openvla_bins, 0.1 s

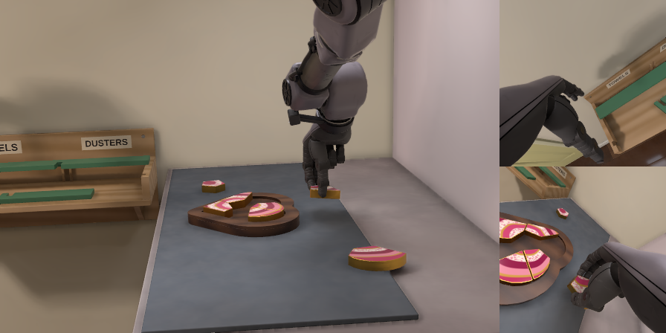R 126 36 1277, 4 97 23, -18 -22 96, 32, tips 15 21 124, 22 67 125, 5 70 126, -12 42 58, -28 39 52. L -769 -183 1502, 4 97 23, 6 23 -97, 96, tips 15 12 123, 26 -105 124, 5 -106 125, -16 -106 122, -40 -102 103. Camera 404, -4 -97 -23

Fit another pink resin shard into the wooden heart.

113 129 125 129 141 132 47 128 128 128 128 128 128 128 128 128 128 128 128 128 128 128 128 128 128 128 128 128 255 128 128 128 128 128 128 128 128 128 128 128 128 128 128 128
